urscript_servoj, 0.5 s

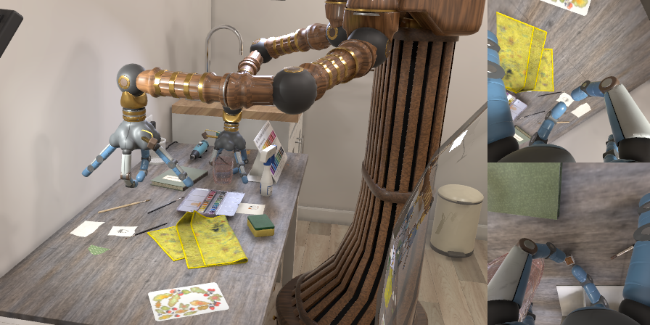R joints 51 78 -123 120 59 -66 -130, 508 -168 10, 4 7 -100, -87 -48 -7, 24, tips 0 -22 163, 145 0 158, 0 22 163, -144 0 159. L joints 63 82 -90 85 82 -89 -78, 724 499 219, 0 0 -100, 17 99 0, 20, tips 0 20 163, 146 0 157, 0 -20 163, -146 0 157. Torso joints 345. Base. Camera 417 1830 749, 1 -95 -33, -100 -2 3
servoj([0.8871, 1.3526, -2.1408, 2.1026, 1.0294, -1.1440, -2.2648]) # right
rq_move(223) # right
set_thumb([0.000, -0.022, 0.163]) # right
set_index([0.145, 0.000, 0.158]) # right
set_middle([0.000, 0.022, 0.163]) # right
set_ring([-0.144, 0.000, 0.159]) # right
servoj([1.0959, 1.4344, -1.5624, 1.4817, 1.4353, -1.5595, -1.3533]) # left
rq_move(228) # left
set_thumb([0.000, 0.020, 0.163]) # left
set_index([0.146, 0.000, 0.157]) # left
set_middle([0.000, -0.020, 0.163]) # left
set_ring([-0.146, 0.000, 0.157]) # left
set_torso([0.345])
set_base([0.000, 0.000, 0.0000])

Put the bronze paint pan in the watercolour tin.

servoj([0.8873, 1.3492, -2.1446, 2.1018, 1.0223, -1.1422, -2.2622]) # right
rq_move(238) # right
set_thumb([0.000, -0.016, 0.163]) # right
set_middle([0.000, 0.017, 0.163]) # right
set_ring([-0.146, 0.000, 0.157]) # right
set_base([0.000, 0.000, 0.0004])
